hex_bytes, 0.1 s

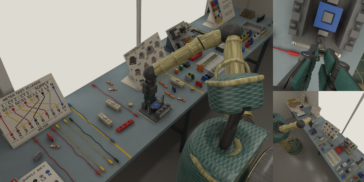R 79 1160 1189, -1 100 0, 72 0 -70, 13. Base. Camera 1298, 0 67 74, 100 0 0

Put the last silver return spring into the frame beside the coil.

800806832800800800EBE800800800
